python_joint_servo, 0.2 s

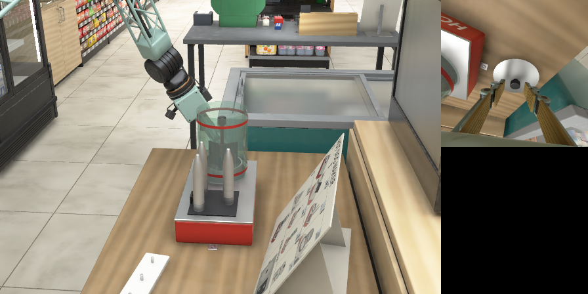R joints 36 54 99 -88 18 120, 735 -646 55, 15 -50 -85, 96 29 0, 58. Torso joints 151. Camera -834 -767 774, 91 8 -41, 8 -100 -1
arm.servo_j([0.630, 0.948, 1.721, -1.534, 0.322, 2.097])
arm.gripper.move(0.058)
torso.move(0.151)

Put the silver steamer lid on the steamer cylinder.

arm.servo_j([0.632, 0.957, 1.716, -1.568, 0.319, 2.128])
